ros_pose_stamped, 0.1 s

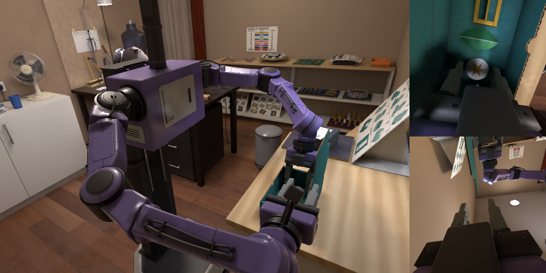R 611 -213 223, 3 100 0, -100 3 -4, 40. L 555 50 35, 1 -27 -96, -100 4 -2, 57. Base. Camera 678 -673 573, -50 75 -44, 85 53 -7
right_pose: {position: {x: 0.6106, y: -0.2134, z: 0.2228}, orientation: {x: -0.503, y: 0.497, z: 0.481, w: 0.519}}
right_gripper: {position: 0.0401}
left_pose: {position: {x: 0.5551, y: 0.0495, z: 0.0352}, orientation: {x: 0.686, y: -0.714, z: 0.102, w: 0.094}}
left_gripper: {position: 0.0566}
base: {forward: 0.0000, left: 0.0000, turn_left: 0.000}

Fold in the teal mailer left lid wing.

right_pose: {position: {x: 0.6104, y: -0.2126, z: 0.2237}, orientation: {x: -0.503, y: 0.497, z: 0.480, w: 0.519}}
left_pose: {position: {x: 0.5530, y: 0.0549, z: 0.0912}, orientation: {x: 0.686, y: -0.715, z: 0.102, w: 0.093}}
